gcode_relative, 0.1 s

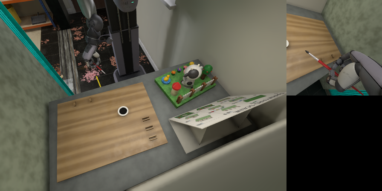R 488 -309 199, 8 14 -99, 39 -91 -10, 0, tips 15 30 90, 16 44 92, 5 38 54, -8 36 48. Base. Camera 1037 -269 702, -50 21 -84, 37 93 1

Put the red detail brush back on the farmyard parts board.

G91 G1 X3.1 Y-11.5 Z-5.5 A0.4 B0.0 C4.0 S0.0
